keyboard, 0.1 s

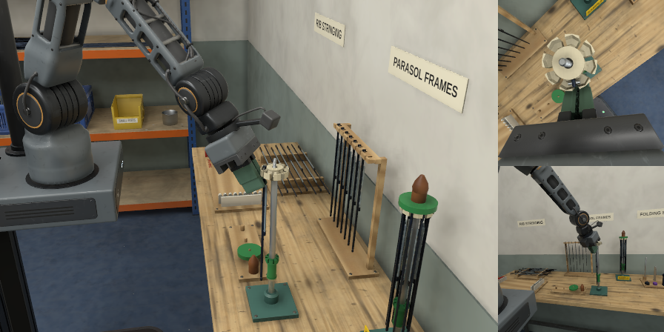R 11 389 794, 49 85 -19, -35 0 -94, 2. Camera 654, 0 41 91, 100 0 0

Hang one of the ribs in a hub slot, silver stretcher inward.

> z15
